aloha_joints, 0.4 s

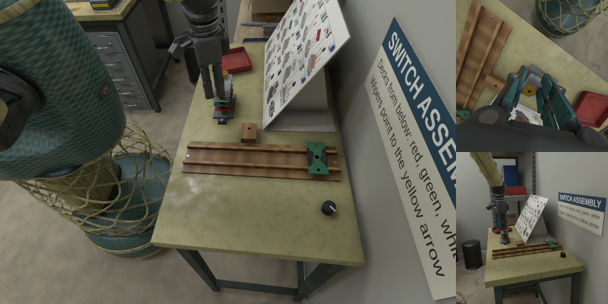R joints 147 24 47 126 -50 -57 55, 533 -35 110, 0 0 -100, -24 97 0, 29. Torso joints 426. Camera 642 -550 521, -11 59 -80, 99 7 -8
[2.557, 0.422, 0.821, 2.198, -0.867, -0.995, 0.968, 0.26, 0.426]

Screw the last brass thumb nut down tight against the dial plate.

[2.411, 0.541, 0.970, 2.187, -1.006, -1.145, 0.159, 0.26, 0.426]
